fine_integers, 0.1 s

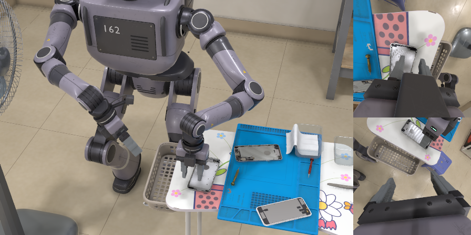R 495 136 146, -11 49 -86, 73 63 26, 94. L 473 329 41, 0 0 -100, 2 -100 0, 40. Camera 1627 639 1293, -73 -23 -65, -28 96 -2
49463,13607,14585,-10805,-25529,-6102,9400,47308,32886,4125,31367,380,65,3988

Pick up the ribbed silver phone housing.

49451,13611,14604,-10807,-25534,-6101,9400,44626,33722,3825,31296,243,-13,3988
